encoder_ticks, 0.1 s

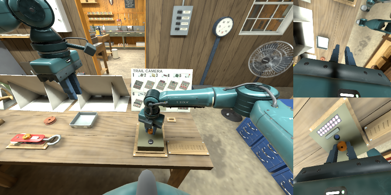R joints 87 18 -101 94 -94 78 -80, 435 -20 940, 0 1 -100, -39 -92 -1, 28. L joints 132 52 -107 109 117 -98 -36, 393 234 1204, 1 3 -100, -100 1 -1, 18. Torso joints 456. Base. Head 0 37. Camera 116 1 1398, 80 0 -61, 0 -100 0
3035,2248,898,3118,981,2931,1137,28,3549,2640,825,3293,3384,933,1643,18,456,0,0,2048,2049,2472

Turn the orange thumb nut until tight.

3028,2253,907,3121,971,2937,1444,16,3549,2639,825,3293,3384,933,1643,18,456,0,0,2048,2050,2471
